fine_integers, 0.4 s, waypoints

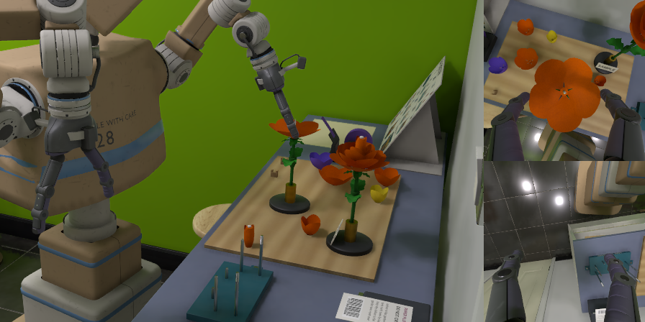R 331 -364 235, 0 0 -100, 0 100 0, 126, tips 0 -74 146, 0 74 147. L 401 257 220, 39 20 -90, 50 -86 3, 114, tips 0 66 147, 0 -64 147. Base. Camera 963 -981 651, -45 81 -36, 87 50 4
33146,-36405,23534,1,-31400,10,12610,0,-7442,14610,0,7369,14672,40079,25712,21964,-28725,-7907,-6766,11380,0,6604,14667,0,-6436,14741,0,0,0

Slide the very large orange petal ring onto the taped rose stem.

33149,-36409,23527,0,-31407,21,12610,0,-7436,14613,0,7360,14675,40098,25725,21969,-28723,-7910,-6768,11644,0,6851,14667,0,-6679,14722,19,0,0
